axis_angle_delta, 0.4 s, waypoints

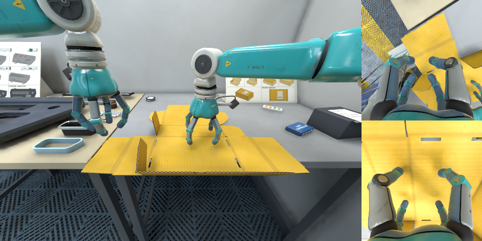R 512 -67 849, 0 1 -100, -70 71 0, 96, tips 0 -55 123, 50 0 124, 0 55 123, -54 0 124. L 425 178 935, -2 3 -100, 96 29 -1, 42, tips 0 28 123, 28 0 123, 0 -27 124, -28 0 123. Base. Head 0 29. Camera 167 0 1088, 88 0 -48, 0 -100 0

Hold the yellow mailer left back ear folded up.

right position: -3.2 -1.0 -0.2; rotation: 0.17 0.02 0.99 1.1; gripper: 9.7; thumb: 0.0 0.0 0.0; index: 0.4 0.0 -0.1; middle: 0.0 0.0 0.0; ring: -0.1 0.0 0.0
left position: 8.3 -5.8 0.3; rotation: -0.29 0.01 0.96 20.6; gripper: 4.1; thumb: 0.0 0.0 0.0; index: 0.0 0.0 0.0; middle: 0.0 0.0 0.0; ring: 0.0 0.0 0.1
base: 0.0 0.0 0.0
head: -0.1 0.0
